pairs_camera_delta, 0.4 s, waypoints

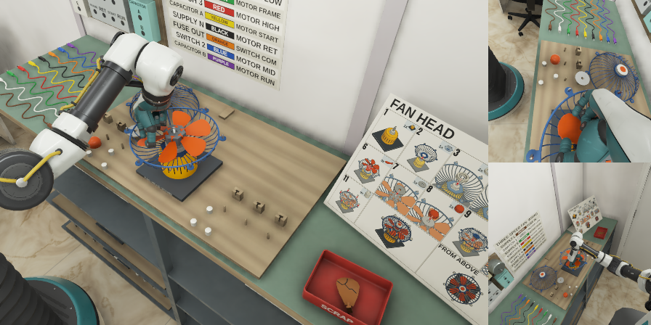R -228 -43 867, -5 91 40, -44 -38 81, 24, tips 17 21 106, 16 76 108, 6 45 63, -10 43 56, -22 42 51. Base. Camera 731, 1 -69 -72

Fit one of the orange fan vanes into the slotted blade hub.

position x=+0 y=+2 z=+3 rotation rx=-0.1 ry=+0.0 rz=+0.1 grip=-15 thumb thumb_x=+0 thumb_y=+5 thumb_z=-1 index index_x=+1 index_y=-5 index_z=-2 middle middle_x=+0 middle_y=+0 middle_z=+0 ring ring_x=+0 ring_y=+0 ring_z=+0 little little_x=+0 little_y=+0 little_z=+0 | base forward=+0 left=+0 turn_left=+0.0
